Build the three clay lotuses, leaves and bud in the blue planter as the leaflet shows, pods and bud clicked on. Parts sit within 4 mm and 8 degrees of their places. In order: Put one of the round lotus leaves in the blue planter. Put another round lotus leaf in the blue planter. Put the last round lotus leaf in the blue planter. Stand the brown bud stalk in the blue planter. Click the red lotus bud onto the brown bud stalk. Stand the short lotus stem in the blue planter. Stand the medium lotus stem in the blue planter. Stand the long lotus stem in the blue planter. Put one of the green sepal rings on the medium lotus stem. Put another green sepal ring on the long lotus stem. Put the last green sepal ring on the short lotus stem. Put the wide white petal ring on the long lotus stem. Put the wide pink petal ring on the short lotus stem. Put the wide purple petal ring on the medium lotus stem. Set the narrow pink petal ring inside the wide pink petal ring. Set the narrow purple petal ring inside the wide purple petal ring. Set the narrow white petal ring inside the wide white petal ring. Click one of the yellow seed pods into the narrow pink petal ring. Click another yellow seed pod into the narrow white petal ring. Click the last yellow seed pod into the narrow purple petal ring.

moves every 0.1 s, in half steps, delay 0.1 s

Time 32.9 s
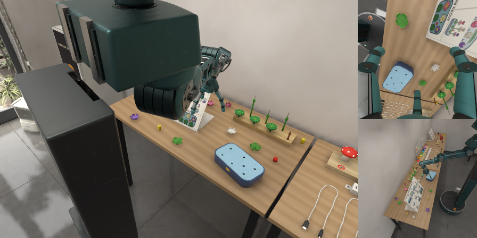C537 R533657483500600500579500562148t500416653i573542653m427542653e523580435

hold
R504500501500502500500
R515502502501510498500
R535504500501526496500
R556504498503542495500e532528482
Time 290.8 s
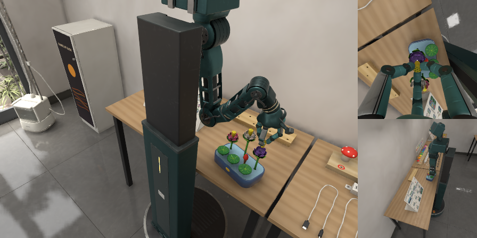C537 R585657420500600500401500514012t500485652i513508652m489507652e536649453

R500500500
hold
R500504500
R499510502498500500500
R500516506496500501500
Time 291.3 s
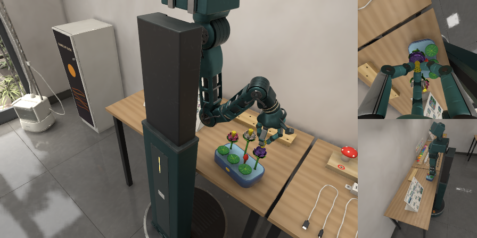C537 R585657420500600500401500514012t500485652i513508652m489507652e535649454

R498518509494500500500
R497518505
R499516502
R500518500
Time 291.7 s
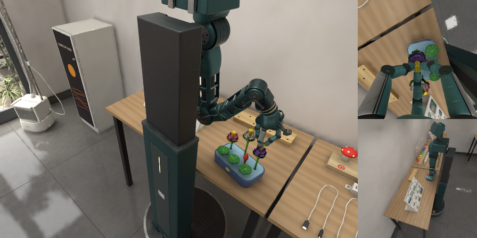C537 R584661421500600497401500514012t500485652i513508652m489507652e531649458

R501518498
R500516500
R500512500
R500512502
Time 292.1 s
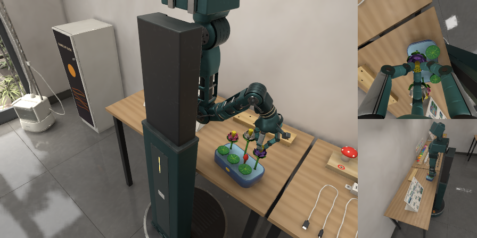C537 R584665421500600497401500514012t500485652i513508652m489507652e529649460

R499516502
R497522503
R496526501500500502500
hold
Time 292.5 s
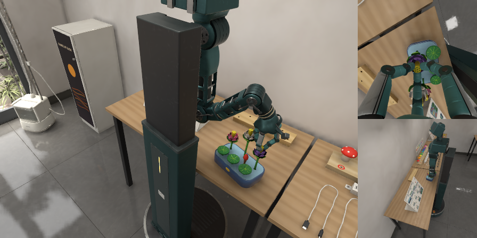C537 R584665421501600496401502514011t500485651i513508651m489506651e528649461

R499522502
R500512502
R502502500
R502502500
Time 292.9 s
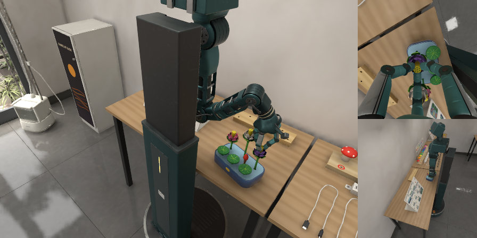C537 R584665421501600496401501514012t500485651i513508651m489506651e528650460

R500502500
hold
hold
hold
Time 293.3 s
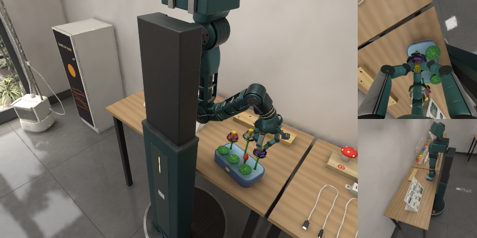C537 R584665421500600496401501514012t500485651i513508651m489506651e529649460

hold
Rt500516491i479488486m521488486
R500500500t500506497i492496496m508496496
Rt500499500i501500500m499500500
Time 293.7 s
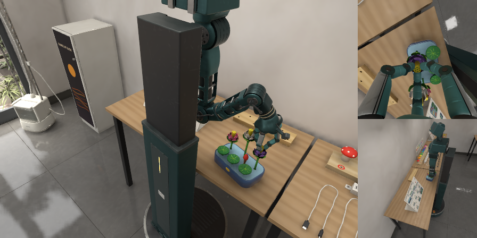C537 R584665421500600496401501514012t500485651i513508651m489507651e529649460

Rt500499500
R500500500t500498500i501501500m499501500
R500498500t500498500i502501500m499501500
R500492500t500494500i505503500m494504500
